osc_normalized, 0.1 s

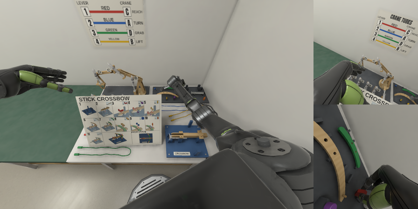R 605 -486 49, -24 -52 -82, 91 -41 0, 0, tips 15 36 124, 17 55 126, 6 44 69, -9 40 62, -21 39 55. L 489 132 408, 19 -76 -62, -97 -25 1, 96, tips 15 12 123, 21 -106 124, 4 -106 125, -13 -107 122, -28 -104 102. Base. Head -24 49. Camera 95 -32 623, 60 -27 -75, -41 -91 0

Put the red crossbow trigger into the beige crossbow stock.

[0.000, 0.000, 0.000, 0.000, 0.000, 0.000, 1.00, 0.000, 0.000, 0.000, 0.000, 0.000, 0.000, 0.000, 0.000, 0.000, 0.000, 0.000, 0.000, -0.003, 0.000, -0.008, 0.000, 0.000, 0.000, 0.000, 0.000, 0.000, -1.00, 0.000, 0.000, 0.000, 0.000, 0.000, 0.000, 0.000, 0.000, 0.000, 0.000, 0.000, 0.000, 0.000, 0.000, 0.000, 0.000, 0.000, 0.000, 0.000, 0.000]
